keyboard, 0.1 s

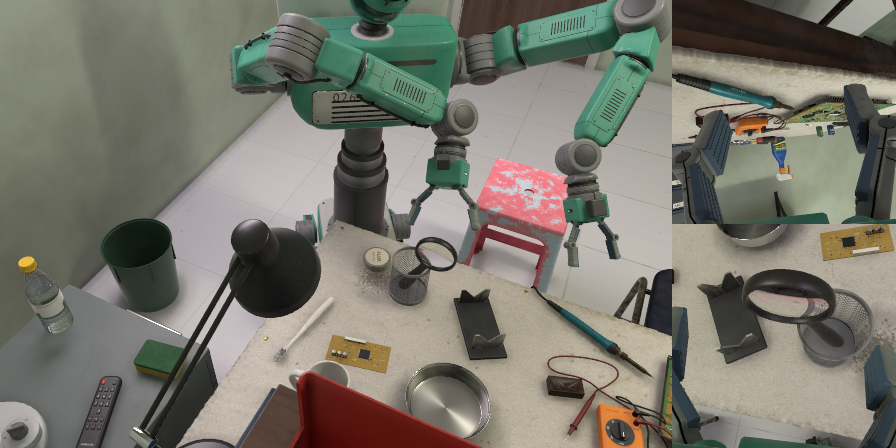R 218 796 803, -11 67 -73, -86 31 42, 115. L 553 893 810, 17 71 -69, 97 -1 23, 82. Camera 1710, 1 70 71, 100 -1 0

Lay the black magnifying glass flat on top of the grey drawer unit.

R> a1 f7 s7
